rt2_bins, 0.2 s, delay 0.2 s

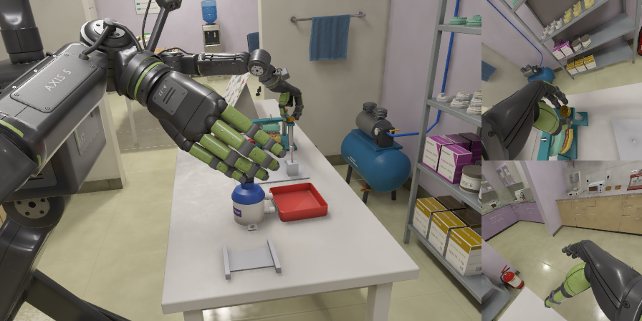R 418 -344 328, 73 18 -66, 24 -97 0, 96, tips 15 -12 123, 21 106 124, 4 106 125, -13 107 122, -28 104 102. L 650 368 122, 3 -1 -100, -91 -42 -2, 26, tips 18 -23 124, 25 -65 125, 3 -65 125, -10 -42 61, -21 -41 56. Base. Camera 355 -784 497, 9 91 -41, 99 -13 -6

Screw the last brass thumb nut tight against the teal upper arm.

0 128 128 128 128 128 128 0 128 128 128 128 128 128 128 128 128 128 128 128 128 128 128 128 128 128 128 128 128 252 126 118 125 128 135 127 131 134 126 128 128 128 128 128 128 128 128 128
